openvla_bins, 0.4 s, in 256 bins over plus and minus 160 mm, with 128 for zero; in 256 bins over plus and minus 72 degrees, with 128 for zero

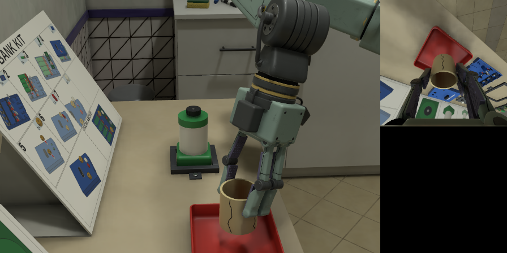R 75 97 655, -25 93 25, 60 35 -72, 55. Camera 474, -1 -89 -45

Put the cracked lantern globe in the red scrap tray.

128 133 130 128 128 128 106
